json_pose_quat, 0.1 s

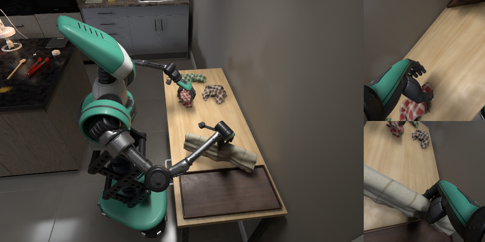R 532 -171 1000, -5 -7 -100, 49 87 -9, 18, tips 10 19 123, 23 53 127, 7 50 126, -13 58 121, -28 88 110. L 405 259 969, -1 -1 -100, -95 31 1, 60, tips 15 -9 124, 21 -84 125, 4 -85 125, -13 -85 121, -28 -87 110. Base. Camera 268 -848 1863, 7 71 -70, 99 -10 0
{"right": {"position": [0.532, -0.171, 1.000], "rotation": [0.013, -0.253, -0.966, 0.041], "gripper": 0.018, "thumb": [0.010, 0.019, 0.123], "index": [0.023, 0.053, 0.127], "middle": [0.007, 0.050, 0.126], "ring": [-0.013, 0.058, 0.121], "little": [-0.028, 0.088, 0.110]}, "left": {"position": [0.405, 0.259, 0.969], "rotation": [0.007, 0.586, -0.810, 0.000], "gripper": 0.060, "thumb": [0.015, -0.009, 0.124], "index": [0.021, -0.084, 0.125], "middle": [0.004, -0.085, 0.125], "ring": [-0.013, -0.085, 0.121], "little": [-0.028, -0.087, 0.110]}, "base": [0.000, 0.000, 0.000]}

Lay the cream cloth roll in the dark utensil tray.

{"right": {"position": [0.539, -0.186, 1.000], "rotation": [0.008, -0.198, -0.979, 0.045], "gripper": 0.003, "thumb": [0.018, 0.051, 0.114], "index": [0.019, 0.031, 0.117], "middle": [0.005, 0.038, 0.120], "ring": [-0.013, 0.056, 0.120], "little": [-0.028, 0.089, 0.110]}, "left": {"position": [0.404, 0.259, 0.969], "index": [0.021, -0.084, 0.126], "little": [-0.027, -0.087, 0.110]}}
